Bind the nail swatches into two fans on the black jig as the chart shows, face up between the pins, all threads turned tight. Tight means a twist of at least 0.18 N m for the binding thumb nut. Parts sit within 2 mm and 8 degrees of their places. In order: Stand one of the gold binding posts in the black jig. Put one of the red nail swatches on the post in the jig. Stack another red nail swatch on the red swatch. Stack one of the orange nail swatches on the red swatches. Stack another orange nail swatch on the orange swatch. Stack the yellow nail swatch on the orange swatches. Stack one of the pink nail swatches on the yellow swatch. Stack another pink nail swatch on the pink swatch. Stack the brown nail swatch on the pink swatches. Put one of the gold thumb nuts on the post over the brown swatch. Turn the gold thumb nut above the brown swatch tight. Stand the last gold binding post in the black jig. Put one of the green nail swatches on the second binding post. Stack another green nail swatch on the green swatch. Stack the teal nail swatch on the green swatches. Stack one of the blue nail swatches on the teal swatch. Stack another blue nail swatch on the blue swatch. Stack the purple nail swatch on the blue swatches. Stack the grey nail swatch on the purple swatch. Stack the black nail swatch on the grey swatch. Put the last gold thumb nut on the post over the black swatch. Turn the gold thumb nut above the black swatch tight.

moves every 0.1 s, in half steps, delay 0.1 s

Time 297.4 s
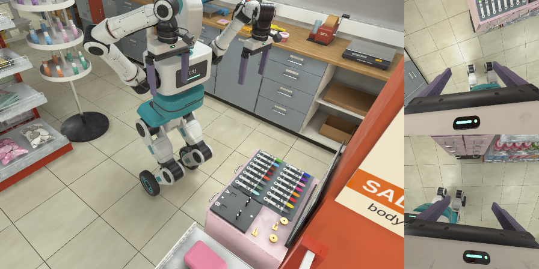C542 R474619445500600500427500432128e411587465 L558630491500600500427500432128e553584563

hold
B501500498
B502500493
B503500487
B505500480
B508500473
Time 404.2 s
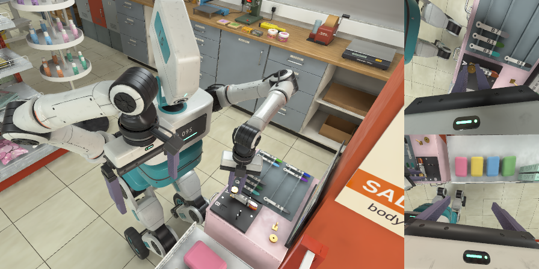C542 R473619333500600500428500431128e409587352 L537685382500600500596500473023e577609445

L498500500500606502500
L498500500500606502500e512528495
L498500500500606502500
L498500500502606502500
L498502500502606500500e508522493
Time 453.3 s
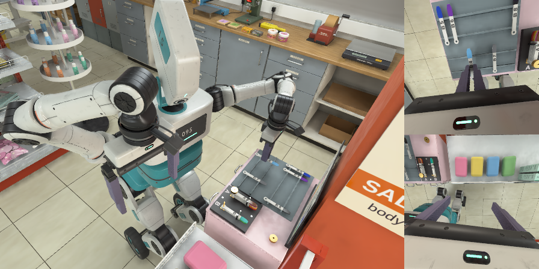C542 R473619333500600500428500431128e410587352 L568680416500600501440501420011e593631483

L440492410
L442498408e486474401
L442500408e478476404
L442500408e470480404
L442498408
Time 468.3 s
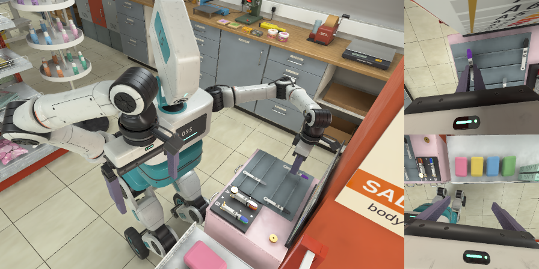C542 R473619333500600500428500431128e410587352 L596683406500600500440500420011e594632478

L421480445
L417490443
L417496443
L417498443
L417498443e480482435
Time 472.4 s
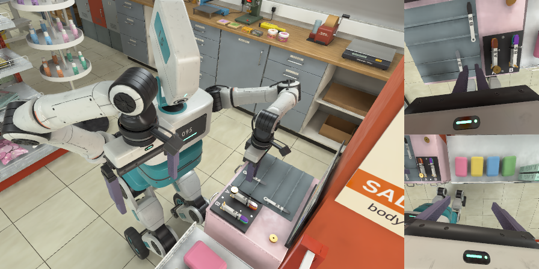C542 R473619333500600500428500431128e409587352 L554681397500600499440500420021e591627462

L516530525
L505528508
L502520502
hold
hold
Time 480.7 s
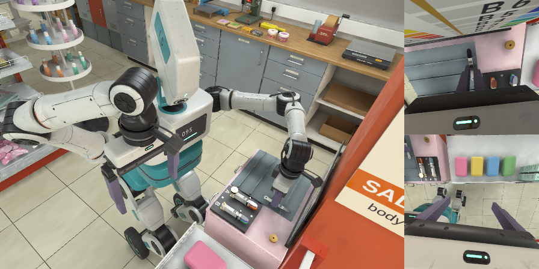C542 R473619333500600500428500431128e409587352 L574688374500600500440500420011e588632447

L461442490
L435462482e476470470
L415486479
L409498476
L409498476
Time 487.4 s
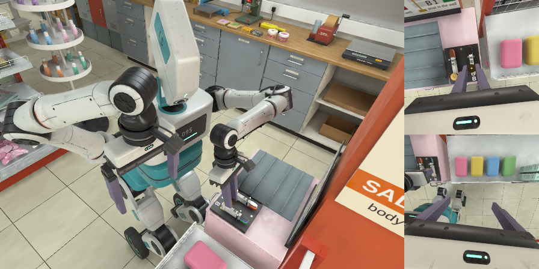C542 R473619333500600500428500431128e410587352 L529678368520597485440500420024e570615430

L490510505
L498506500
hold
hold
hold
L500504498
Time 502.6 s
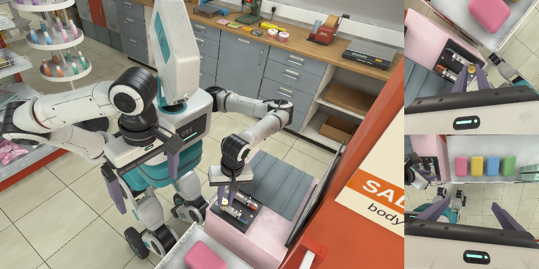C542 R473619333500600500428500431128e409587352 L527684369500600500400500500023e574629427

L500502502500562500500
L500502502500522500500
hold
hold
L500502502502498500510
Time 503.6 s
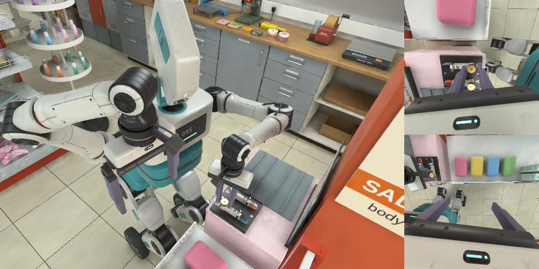C542 R473619333500600500428500431128e409587352 L527684369500600500411500546033e574632426

L500498498500492500500
L500498498500454500500
L500500500500414500500
L500500500500396500500e498480506
L500500500500392500500
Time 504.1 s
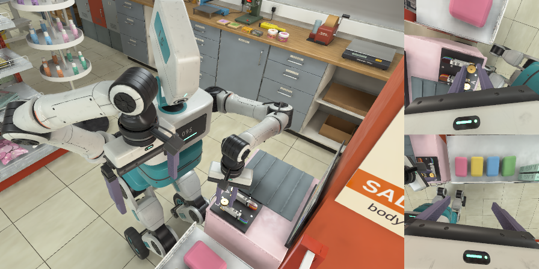C542 R473619333500600500428500431128e409587352 L527684369500600500400500503033e574629426

L500500500500392500500
L500500500500392500500
L500500500500392500500e498478508
L500498500500392500500
L500500500500392500500
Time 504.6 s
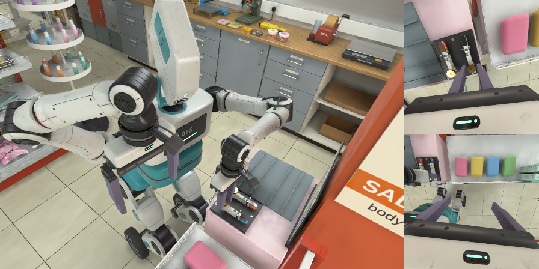C542 R473619333500600500428500431128e409587352 L527684369500600500447500415033e573623428

L500500500500392500500
L500500500500392500500e493474510
L500500500498392500500
L500500500498392500500
L500498500500392500500
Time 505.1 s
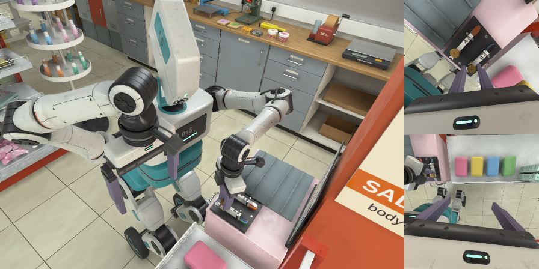C542 R473619333500600500428500431128e410587352 L527684369500600500538500407033e571618430

L500498500500392500500
L500500500500392500500e487470509
L500500500500394500500
L500500500500394500500
L498500500500392500500
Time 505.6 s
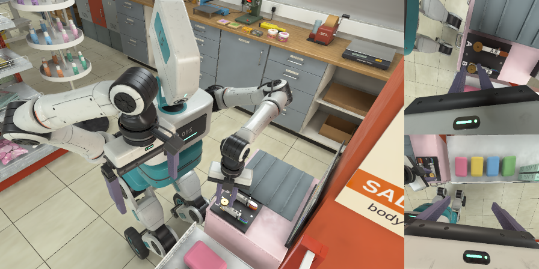C542 R473619333500600500428500431128e410587352 L527684369500600500600500496033e567609432

L500500500500392500500e479466509
L500500500498392500500
L500500500498392500500
L500500500500392500500
L500500500502392500500
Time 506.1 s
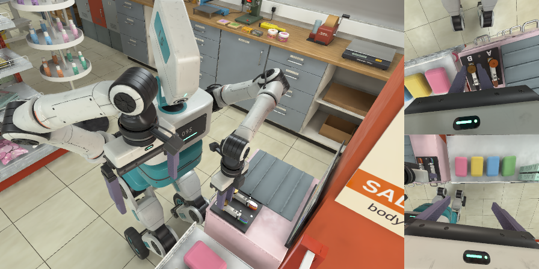C542 R473619333500600500428500431128e409587352 L527684369500600500562500579033e563602434

L500498500500394500500
L500498500500400500500
L500500500500438500500
hold
hold
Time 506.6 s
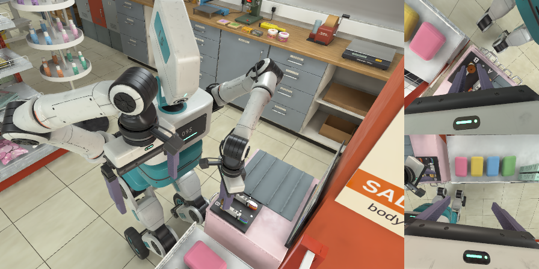C542 R473619333500600500428500431128e409587352 L527684369500600500478500597033e556595435

L500500500500500500467
hold
hold
hold
hold
hold
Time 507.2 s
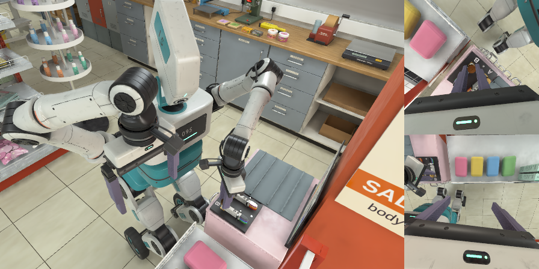C542 R473619333500600500428500431128e409587352 L527684369500600500477500597024e556595435

L500500500500508500500
L500500500500548500500
L500500500500588500500e522522495
L500500500500604500500
L500500500500606500500
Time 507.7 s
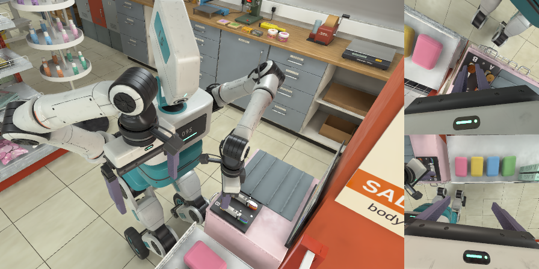C542 R473619333500600500428500431128e409587352 L527684369500600500512500599023e559598435

L500500500500608500500
L500500500500608500500
L500500500500608502500
L500502500500608502500e518528493
L500502500500608500500
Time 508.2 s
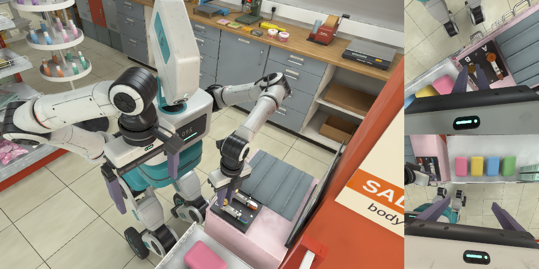C542 R473619333500600500428500431128e409587352 L527684369500600500592500539023e566607433

L500500500500608500500
L500500500500608500500
L498500500500608502500
L498500500500608502500
L498500500502608500500e508522493
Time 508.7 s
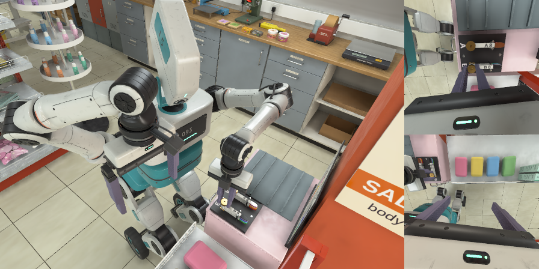C542 R473619333500600500428500431128e410587352 L527684369500600500580499440023e570615431

L498500500500608500500
L498502500500608502500
L498502500502608502500
L498500500502608500500e504518494
L498500502500608500500
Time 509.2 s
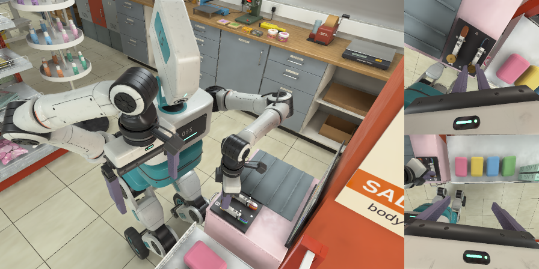C542 R473619333500600500428500431128e409587352 L527684369500600500489500401023e573622428

L498502502500608502500
L498502502502608502500
L498502502502608500500
L498502502502608500500
L500502502502608500500e500514496
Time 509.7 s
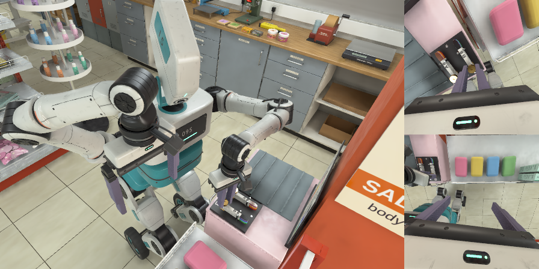C542 R473619333500600500428500431128e409587352 L527684369500600500405500469023e574629426

L500502502500608500500
L500502502500600500500
L500502502502562500500
hold
hold
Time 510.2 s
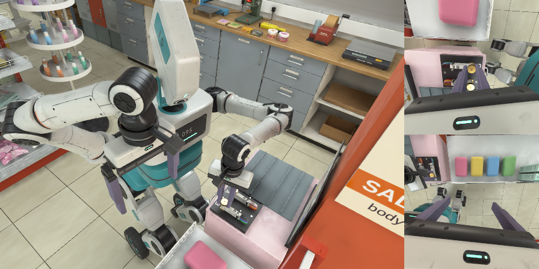C542 R473619333500600500428500431128e410587352 L527684369500600500411500546023e574632426

hold
L500502502500500500510
hold
hold
hold
hold
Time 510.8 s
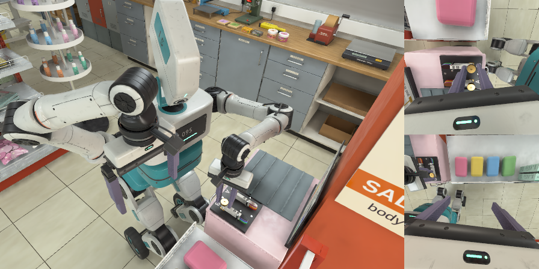C542 R473619333500600500428500431128e410587352 L527685369500600500411500547033e574632426

hold
L500498498500476500500
L500498498500430500500
L500500500500400500500
L500500500500394500500e498478506
L500500500500392500500
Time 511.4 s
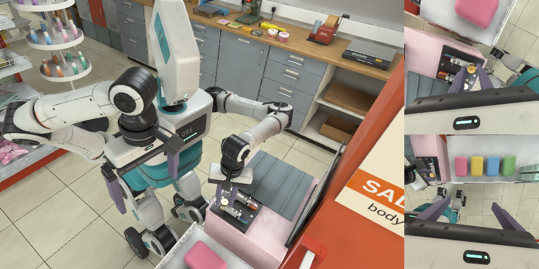C542 R473619333500600500428500431128e410587352 L527685369500600500400500492033e574629427

L500500500500392500500
L500500500500392502500
L500500500500392502500
L500498500500392500500e496474508
L500500500500392500500
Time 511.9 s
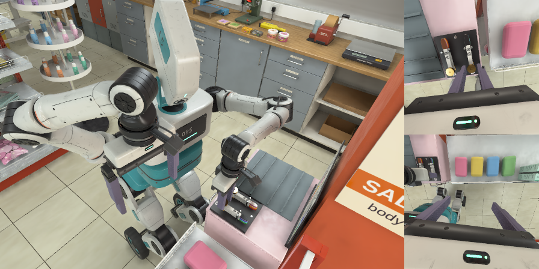C542 R473619333500600500428500431128e409587352 L527684369500600500456500410033e573623428

L500500500500392500500
L500500500500392500500
L500498500500392500500e491472509
L500498500500392500500
L500500500500392500500
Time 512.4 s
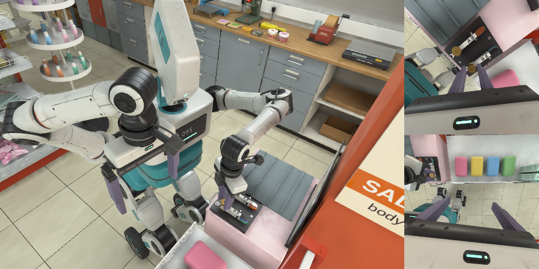C542 R473619333500600500428500431128e409587352 L527684369500600500547500412033e571618430

L500502500500394500500
L500500500498394500500
L500498500498392500500e485468511
L500498500500392500500
L498500500500392500500
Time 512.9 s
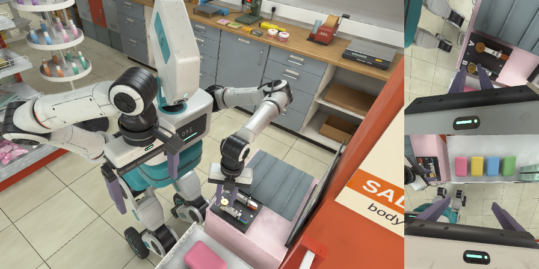C542 R473619333500600500428500431128e410587352 L527684369500600500600500496033e568611432

L500500500500392500500
L500500500500392500500
L500500500500392500500e475466508
L500500500500394500500
L500500500500394500500
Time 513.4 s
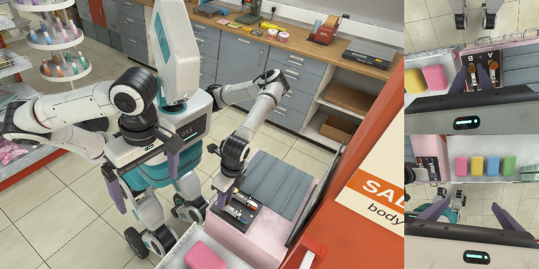C542 R473619333500600500428500431128e410587352 L527684369500600500553500585033e562602434

L500500500500392500500
L500500500500416500500
L500500500500462500500
L500498500500492500500
hold
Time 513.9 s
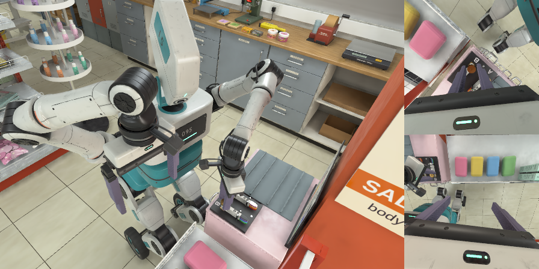C542 R473619333500600500428500431128e409587352 L527684369500600500477500597033e556596435

L500500500500500500467
hold
hold
hold
hold
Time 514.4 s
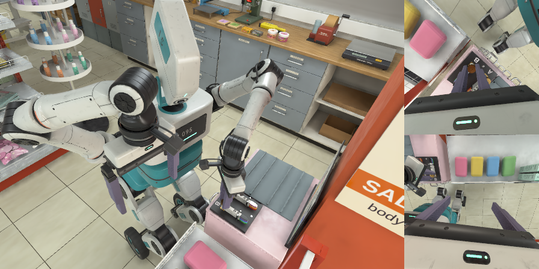C542 R473619333500600500428500431128e409587352 L527684369500600500477500597024e556596435

hold
L500500500500526500500
L500500500500570500500
L500500500500598500500
L500500500500606500500
L500500500500608500500e524528494
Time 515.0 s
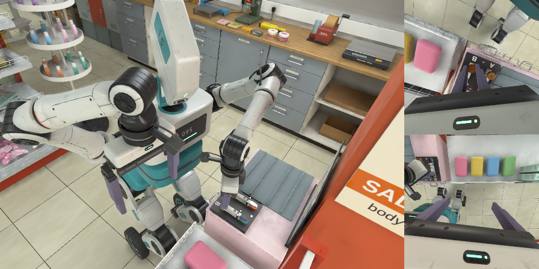C542 R473619333500600500428500431128e409587352 L527684369500600500532500595023e562602434

L500500500500608502500
L500500500500608502500
L500502500500608500500
L500502500500608500500
L500500500500608500500e514524495
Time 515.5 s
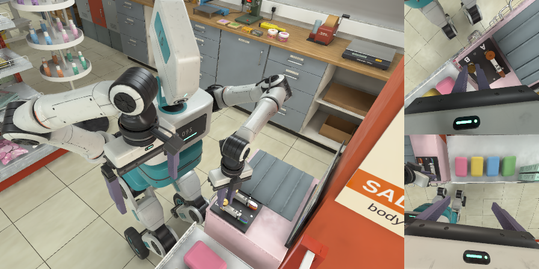C542 R473619333500600500428500431128e409587352 L527684369500600500595500530023e567609432

L500500500500608502500
L498500500500608500500
L498502500500608500500
L498502500500608500500
L500500500502608502500e508522495
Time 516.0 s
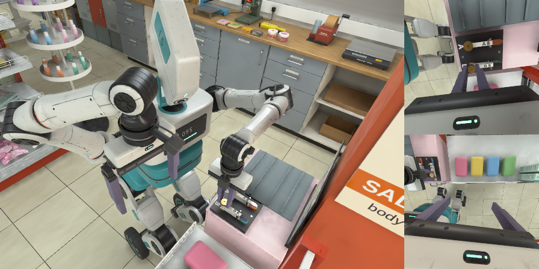C542 R473619333500600500428500431128e409587352 L527684369501600500574499432023e571616430

L500500500502608502500
L498502500500608500500
L498502502500608500500
L498500500502608500500
L500502500502608502500
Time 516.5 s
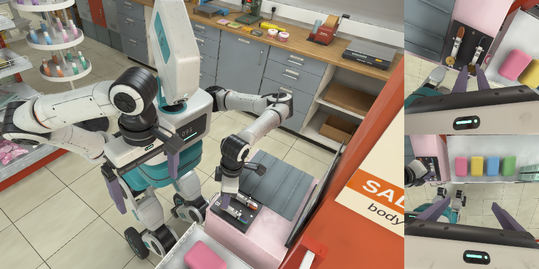C542 R473619333500600500428500431128e409587352 L527684369501600499479500402023e573623428

L500502502500608502500e504516496
L500502502500608500500
L498502502500608500500
L500502502502608500500
L500502502502608500500
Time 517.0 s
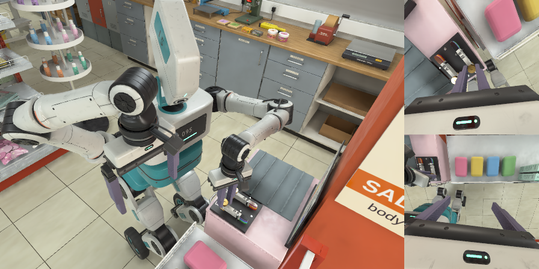C542 R473619333500600500428500431128e409587352 L527684369500600499405500469023e574628427

L500502502502608500500
L500502502500582500500
L500502502500538500500
hold
hold
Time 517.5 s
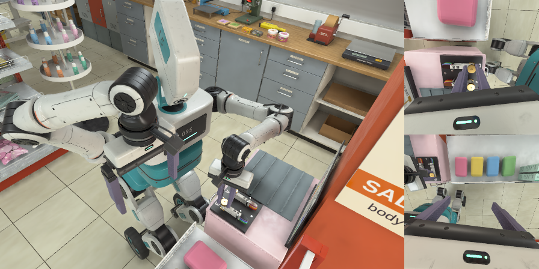C542 R473619333500600500428500431128e409587352 L527684369500600499411500546023e575633426

L500502500502500500510
hold
hold
hold
hold
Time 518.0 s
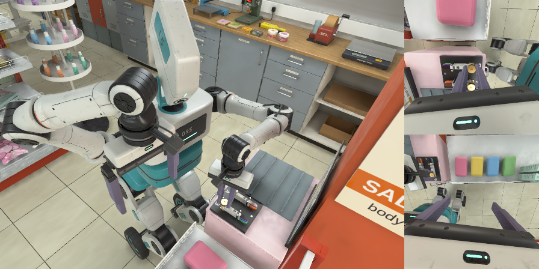C542 R473619333500600500428500431128e409587352 L527685369500600500412500547033e574633425

hold
L500498500500492500500
L500498500500454500500
L500500500500412500500e498478506
L500500500500396498500
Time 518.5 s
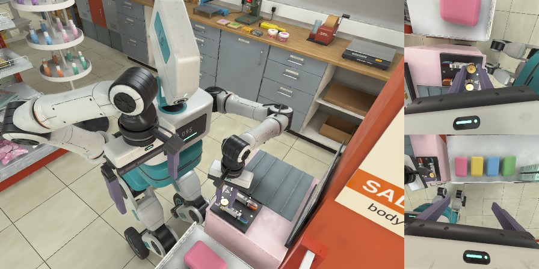C542 R473619333500600500428500431128e409587352 L527685369500600500403500523033e574630426

L500500500500392500500
L500500500500392500500
L500500500500392500500
L500498500500392500500
L500500500500392500500
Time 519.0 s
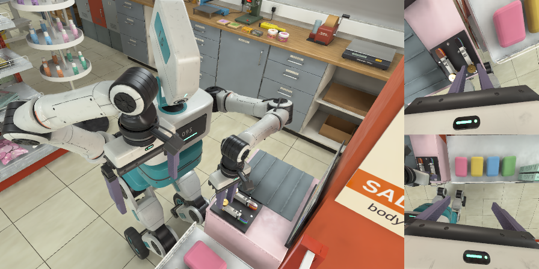C542 R473619333500600500428500431128e410587352 L527685369500600500424500435033e573627427

L500500500500392500500e496476508
L500500500500392500500
L500498500498392500500
L500500500498392500500
L500500500500392502500
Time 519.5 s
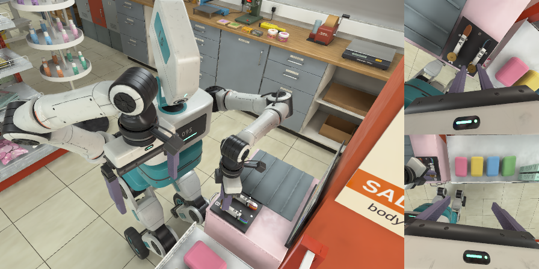C542 R473619333500600500428500431128e410587352 L527685369501600500528500404033e572620429

L500500500500392500500e492474507
L500500500500392500500
L500500500500394500500
L500500500500394500500e485470509
L500500500500392500500
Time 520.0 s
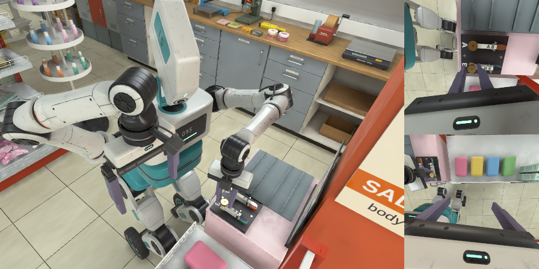C542 R473619333500600500428500431128e409587352 L527685369500600500594500465033e570614431

L498498500500392500500
L498498500500392500500
L500500500500392500500
L502500500500392500500e477466509
L500500500500392500500
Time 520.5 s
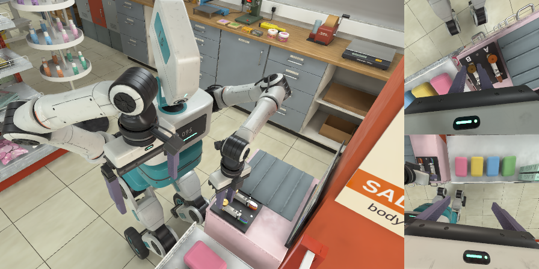C542 R473619333500600500428500431128e410587352 L527684369500600500577500564033e565606433

L500500500500392498500
L500500500500394500500
L500498500500400500500
L500500500500438500500
L500500500500480500500
